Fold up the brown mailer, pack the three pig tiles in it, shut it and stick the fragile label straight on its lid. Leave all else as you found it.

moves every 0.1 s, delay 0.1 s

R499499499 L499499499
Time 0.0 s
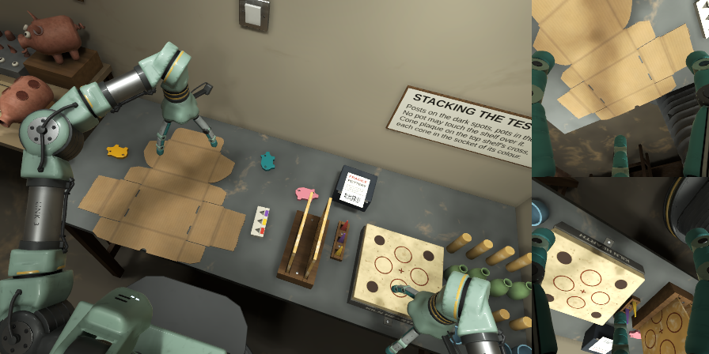C557 R594710287500600500405500530142t500418647i571541647m429541647e586652217 L454687405500600500595500470142t500582647i571459647m429459647e399640362

hold
hold
L498499499
R498498499
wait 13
Rt500501500i499500500m501500500 Lt500499500i499501500m501501500
R499496499t500509500i492496500m508496500 L499496499t500491500i492505500m508505500
R499494499t500512500i490494500m510494500 L499494499t500488500i490506500m510506500
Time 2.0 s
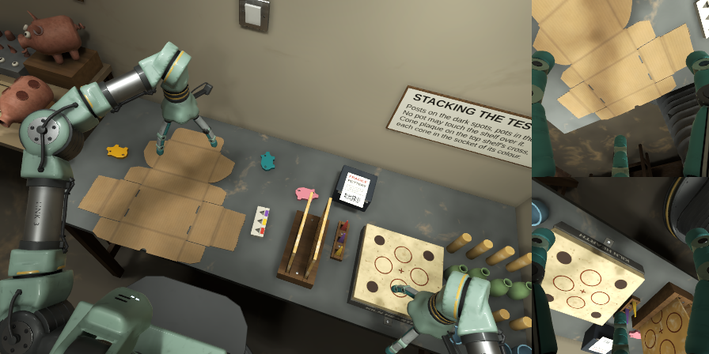C557 R594710287500600500405500530142t500419647i570541647m430541647e586652217 L454687405500600500595500470142t500581647i570460647m430460647e399640362

Rt500511500i491494500m509494500 Lt500489500i490505500m510505500
Rt500508499i491495499m509495499 L498497499t500492500i491505500m509505500
R498498499t500506500i491495500m509495500 Lt500494500i490505500m510505500
Rt500505500i491495500m509495500 Lt500495500i490506500m510506500
Rt500506500i490494500m510494500 Lt500495500i491506500m509506500
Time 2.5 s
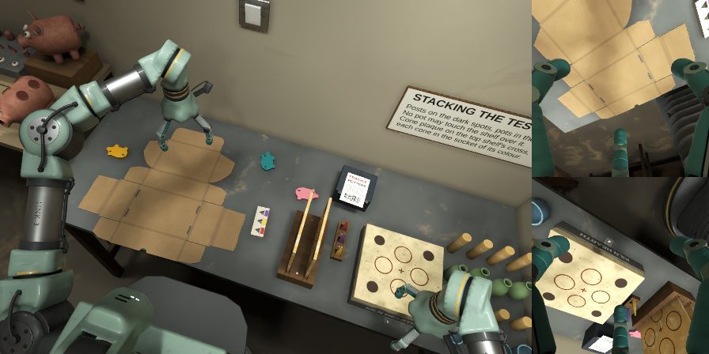C557 R594709287500600500405500530114t500434647i556532647m444532647e586652217 L454685405500600500595500470114t500566647i556468647m444468647e400639362

Rt500507500i490494500m510494500 Lt500493500i490506500m510506500
Rt500508500i490494500m510494500 Lt500492500i490506500m510506500
R498498498t500508500i490494499m510494499 L498499498t500492500i490506499m510506499
R498497497t500508500i490494495m510494495 L497498498t500492499i490506494m510506494
Rt500508500i490494491m510494491 Lt500492499i489506490m511506490
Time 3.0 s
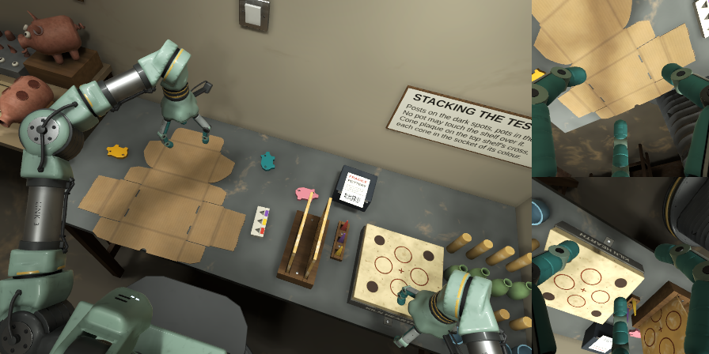C557 R594709287500600500405500530085t500444647i542524647m458524647e586652217 L454686405500600500596500470085t500556647i541476647m459476647e399639362

Rt500508500i489493487m511493487 Lt500491500i489506487m511506487
Rt500511495i492495490m508495490 Lt500488495i495503493m505503493
Rt500512491i497498494m503498494 Lt500488492i497502495m503502495
Rt500512489i498499498m502499498 Lt500489489i498501498m502501498
Rt500511493i497498499m503498499 Lt500489493i497502498m503502498
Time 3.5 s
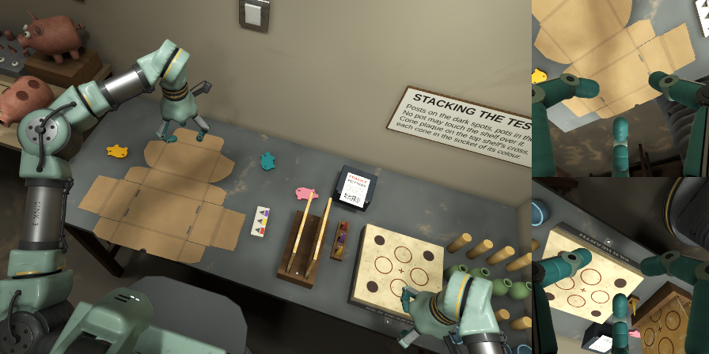C557 R594709287500600500405500530052t500459642i527515633m473515633e586651217 L454685405500600500596500470054t500540642i528484634m472484634e399639362

R498497499t500512497i488493494m512493494 L499498499t500488498i488507494m512507494
R498493499t500499500i499500500m501500500e502496503 L499494499t500501500i499500500m501500500e503496501
R498487499t500499497i502502501m498502501e502490503 L498488499t500501497e503490501
R499481499t500499497i504503502m496503502e502483503 L498481499t500501496i502499501m498499501e502483501
R499476499t500501497i503502501m497502501e501478503 L498476499t500499498i503498501m497498501e503478500
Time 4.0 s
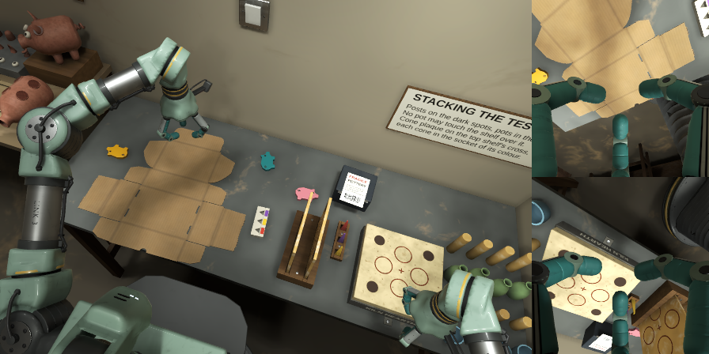C557 R594707287500600500405500530040t500469635i523513631m477513631e586650217 L454683405500600500595500470040t500531636i523486632m477486632e399637362

R499470499e500474503 L499470499t500499499e504474499
R499469499e500473503 L499469499i502499501m498499501e505473499
R498471499e501474503 L498471499e504475500
R498474499e501476503 L498474499e503477501
R498475499e501477503 L498475499e503477501
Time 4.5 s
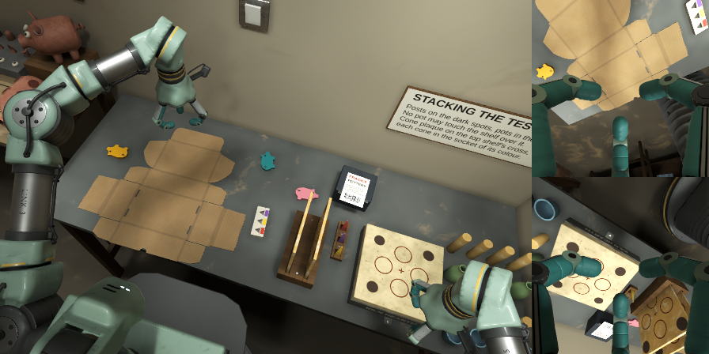C557 R594694287500600500405500530043t500470632i526515632m474515632e586638217 L454671405500600500595500470044t500530633i526485633m474485633e400625361

R499475499e501477502 L499475499e503477500
R499476499e501477502 L499476499e503477501
R499473499e501476503 L499474499e503476500
R499474499e502477503 L498475499e503477501
R499475499e502477503 L498475499e503477501
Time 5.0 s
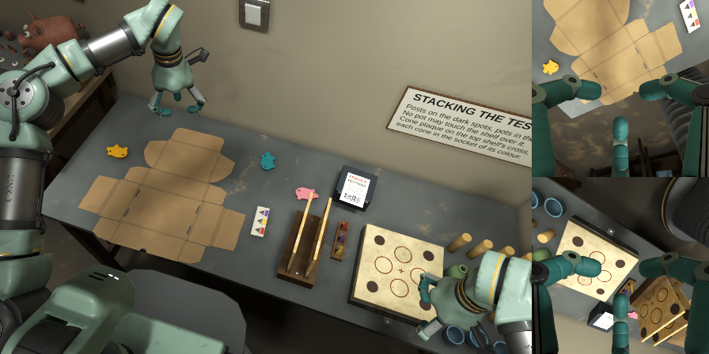C557 R594683287500600500405500530043t500470632i526515632m474515632e586627217 L454660405500600500595500470044t500530633i526485633m474485633e400614361

R498475499e501476502 L498475499e503477501
R498474499e501476502 L498475499e503477501
R498474498e501476502 L498475499e503477501
R499474498e501476502 L498475499e503476501
R499474499e501475503 L499474499e503475500
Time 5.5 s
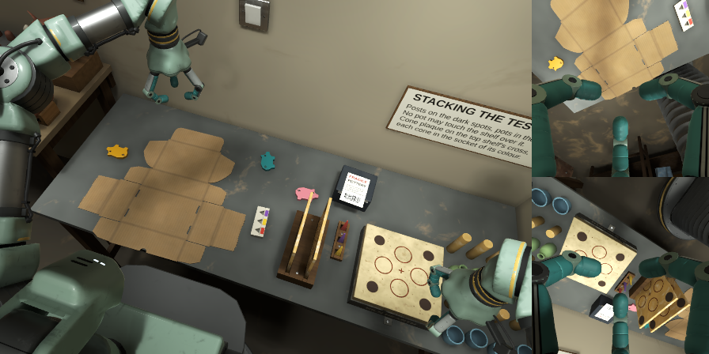C557 R594671287500600500405500530043t500470632i526515632m474515632e586613217 L454647405500600500595500470044t500530633i526485633m474485633e399601361

R499475499e502476503 L499475499e503476501
R498479499e503479503 L499479499e501479503
R498485499e503486502 L498486499e501486503
Re502493503 L498493499
hold
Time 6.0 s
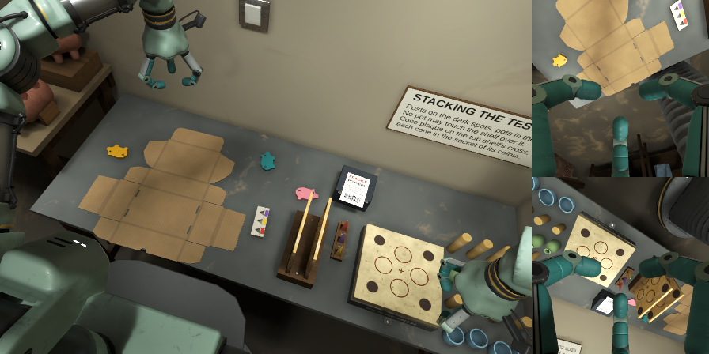C557 R594662287500600500405500530043t500470632i526515632m474515632e586605217 L454638405500600500596500470044t500530633i526485633m474485633e399592362

hold
hold
hold
hold
hold
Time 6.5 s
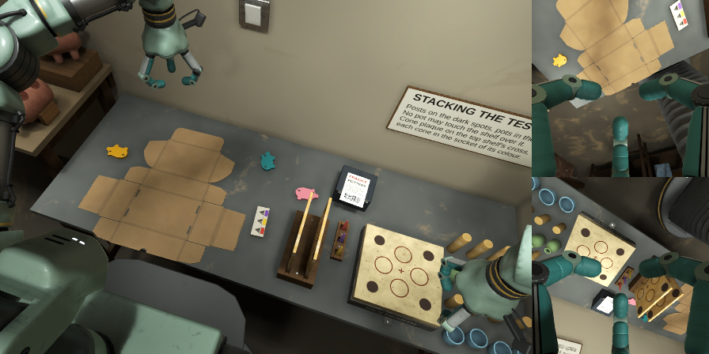C557 R594662287500600500405500530043t500470632i526515632m474515632e586604217 L454638405500600500596500470044t500530633i526485633m474485633e399592362

hold
L500500498499501499500
L502501496499502498500
L504503495498503496500
L505504493497504495500e500504502
L506506492496505494500e500505503
L509507490495506493500e499506502
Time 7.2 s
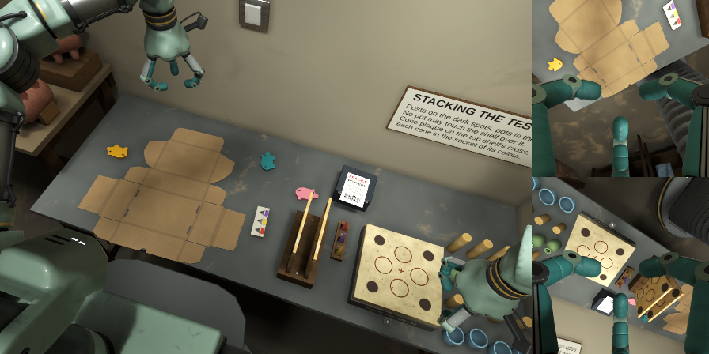C557 R594661287500600500405500530043t500470632i526515632m474515632e586604217 L456640403505600497594495466044t500530633i526485633m474485633e398593362

L511508489494506491500e498509504
L513508487493507489500e497511505
L515508485492507488500e497512505
L516507483492507486500e494513505
L518507481491507484500e495514506
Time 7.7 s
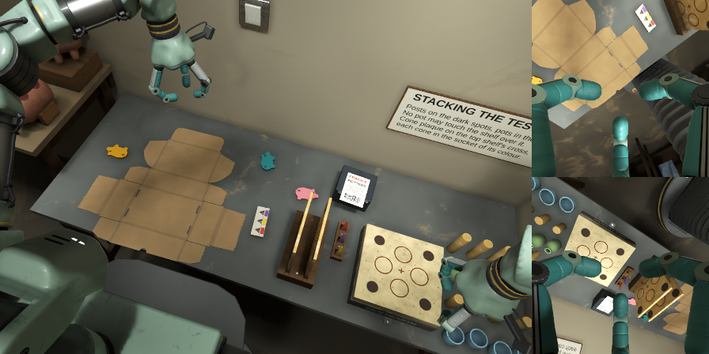C557 R594661287500600500405500530043t500470632i526515632m474515632e586604217 L462644398517598487589479459044t500530633i526485633m474485633e396597364

L519504479490507483500e493515505
L520502478489507481500e494516506
L521499477489506480500e493517506
L521496477488505478500e491519506
L521492477488504477500e491520506
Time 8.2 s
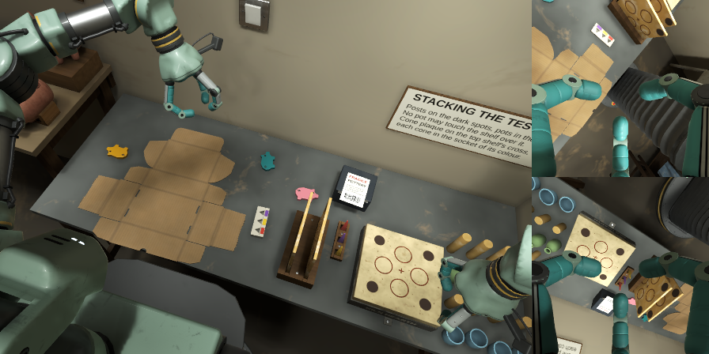C557 R594661287500600500405500530043t500470632i526515632m474515632e586604217 L473646389541586470574450455044t500530633i526485633m474485633e392603366

L521488477487502476500e489521505
L520483479486500476500e489521504
L518479481484498475500e489522504
L516475485483497475500e489522503
L513472489482495475500e487522502
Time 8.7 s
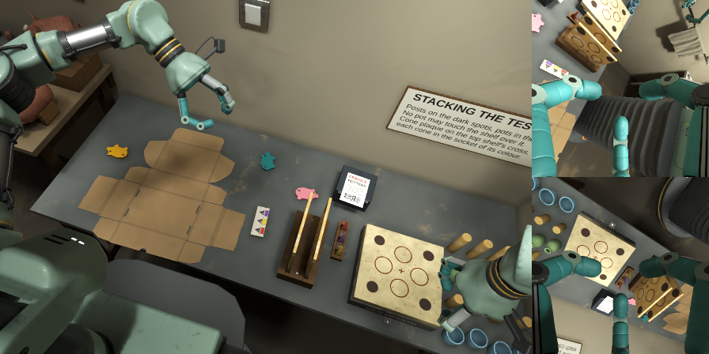C557 R594661287500600500405500530043t500470632i526515632m474515632e586604217 L484639379567558454547418467044t500530633i526485633m474485633e386612367

L510469494482492475500e486524502
L507467500481490476500e485525501
L504466506479488477500e485525500
L501466512478486478500e485523499
L497469518477484480500e484523498
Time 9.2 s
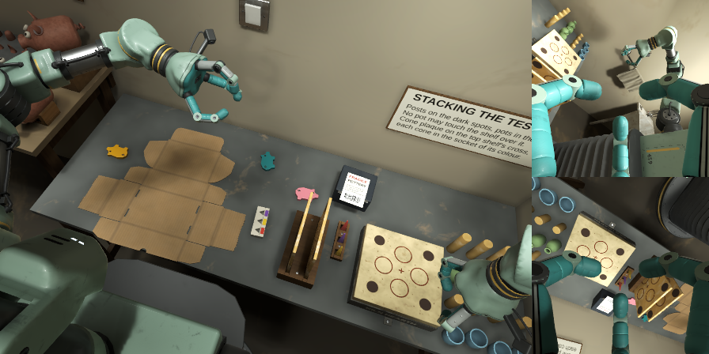C557 R594661287500600500405500530043t500470632i526515632m474515632e586604217 L490624378588514454514401496044t500530633i526485633m474485633e378622368

L494471524477483482500e486523498
L492475529476482484500e486524497
L490480533476482487500e487522497
L488486535475482489500e487520496
L486492537475482492500e489520496
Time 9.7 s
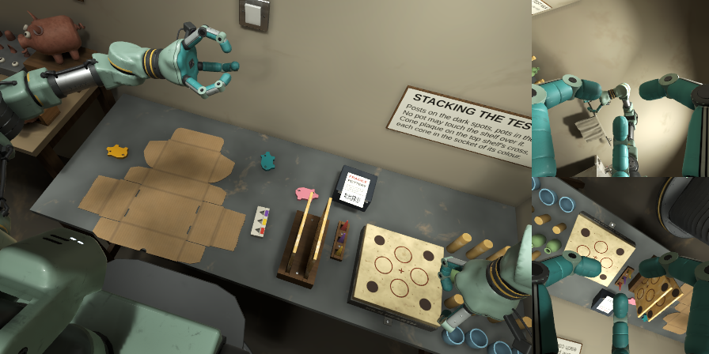C557 R594661287500600500405500530043t500470632i526515632m474515632e586605217 L488610392595473485479408534044t500530633i526485633m474485633e370633366

L485499536475482495500e488520495
L484506535475484498500e489518495
L485515531474486501500e491519495
L487522527473488504500e492519495
L489529521472490507500e492515495
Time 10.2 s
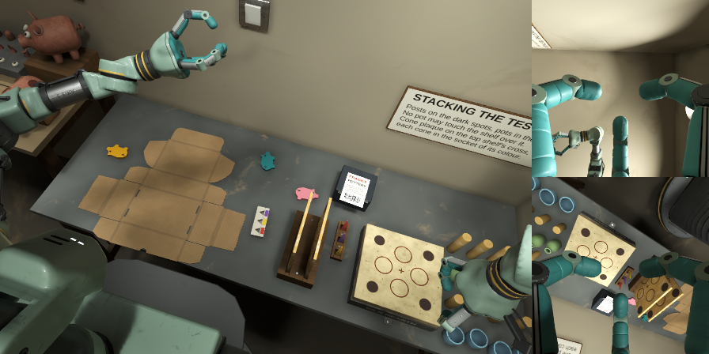C557 R594661287500600500405500530043t500470632i526515632m474515632e586604217 L482612408593468519463427557044t500530633i526485633m474485633e365640364

L492536515470493509500e494511496
L495542510468495511500e497506498
L498548504465498514500e501503500
L501553498462499516500e502499501
L503553493460500516500e508495504
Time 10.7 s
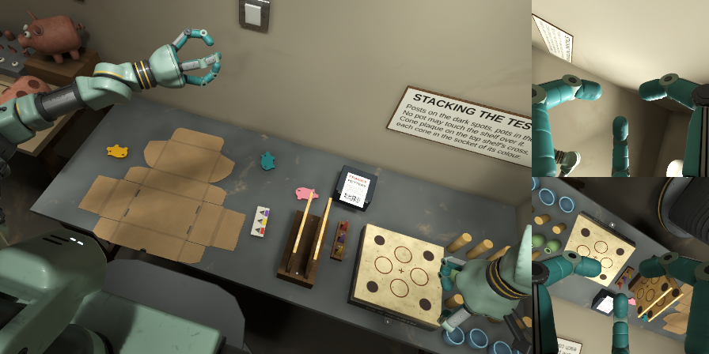C557 R594661287500600500405500530043t500470632i526515632m474515632e586604217 L479630416592496539464456582044t500530633i526485633m474485633e363645362

L503551490460499517500e511490506
L501549488460497518500e514489507
L498545487462495519500
L495541486464493520500
L490536487466491520500
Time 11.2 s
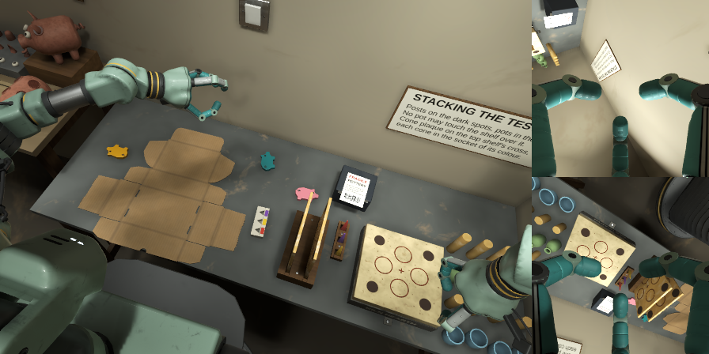C557 R594661287500600500405500530043t500470632i526515632m474515632e586604217 L480657411585546527464510593044t500530633i526485633m474485633e368640365

L487531487469489520500
L484526488472487520500e516481506
L483521488475487520500e517483504
L481517490478486519500e518483505
L480512491481487518500e516483504
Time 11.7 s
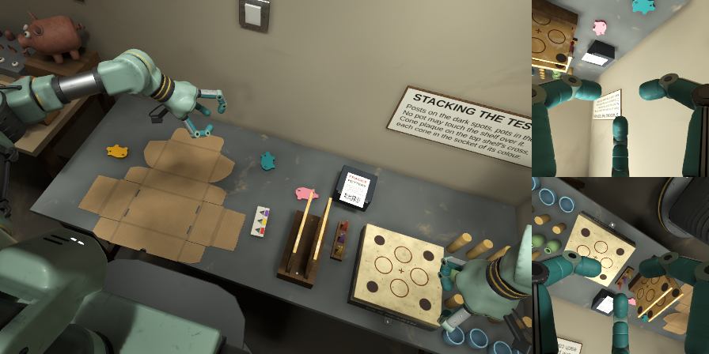C557 R594661287500600500405500530043t500470632i526515632m474515632e586605217 L474671405565575513444536575044t500530633i526485633m474485633e373632367

L480509492484487517500e514485503
L480506493486487516500e515485503
L481504493488488516500e514486502
L481501494490489515500e512486501
L483499495492490513500e511488501
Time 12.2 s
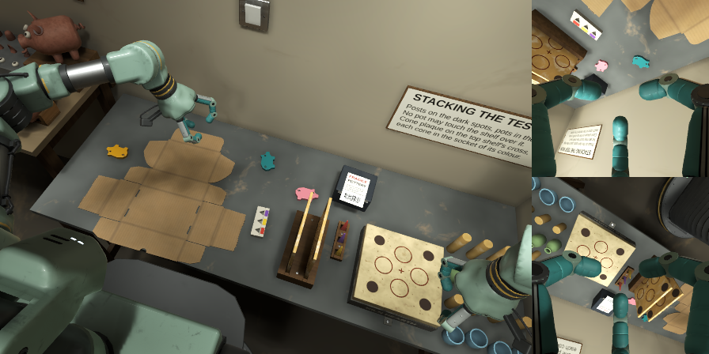C557 R594661287500600500405500530043t500470632i526515632m474515632e586605217 L464677401539592501419534548044t500530633i526485633m474485633e379624368

L484498496493491511500e510490501
L485498496494492510500e508490500
L487497497496493509500e507493500
L489497497497494507500
L491497498498495506500
